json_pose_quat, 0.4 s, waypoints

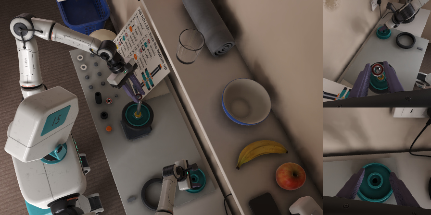R 630 -247 89, 60 -15 -79, -24 -97 0, 67. L 456 132 379, 35 -50 -79, -82 -58 0, 34. Base. Camera 186 -373 1586, 26 32 -91, 92 -38 13
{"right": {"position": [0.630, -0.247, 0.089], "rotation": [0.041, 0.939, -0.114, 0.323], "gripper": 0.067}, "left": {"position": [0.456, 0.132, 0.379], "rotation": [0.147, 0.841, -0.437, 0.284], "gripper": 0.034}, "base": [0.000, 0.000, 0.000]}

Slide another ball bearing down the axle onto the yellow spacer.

{"right": {"position": [0.630, -0.246, 0.089]}, "left": {"position": [0.461, 0.124, 0.268], "rotation": [0.151, 0.840, -0.435, 0.287], "gripper": 0.024}}
